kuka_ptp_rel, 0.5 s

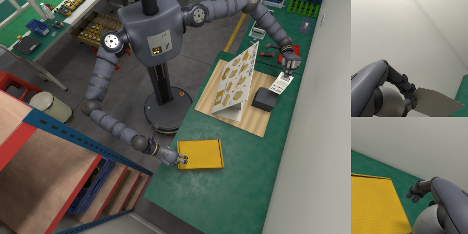R joints 59 46 -66 84 91 -30 -8, 652 -145 957, 14 42 -90, 79 49 36, 67, tips 15 5 125, 24 88 126, 6 87 126, -10 41 66, -21 39 60. L joints 31 87 -62 62 33 64 58, 512 582 1029, 71 -42 -57, -51 25 -82, 0, tips 15 -41 123, 23 -50 125, 7 -52 124, -10 -43 56, -22 -42 51. Torso joints 728. Base. Camera 816 -185 1815, -39 12 -91, 41 91 -6

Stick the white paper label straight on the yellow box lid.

R: PTP_REL {A1 -0.14, A2 -0.22, A3 -0.12, A4 -0.07, A5 -0.30, A6 0.23, A7 0.16}
R: GRIP(52.6)
R: SET_thumb({thumb_x 0.2, thumb_y 6.4, thumb_z 0.0})
R: SET_index({index_x -0.1, index_y -7.2, index_z 0.0})
R: SET_middle({middle_x -0.1, middle_y -8.8, middle_z 0.1})
L: PTP_REL {A1 14.90, A2 -2.27, A3 7.71, A4 7.02, A5 -29.27, A6 -12.63, A7 27.45}
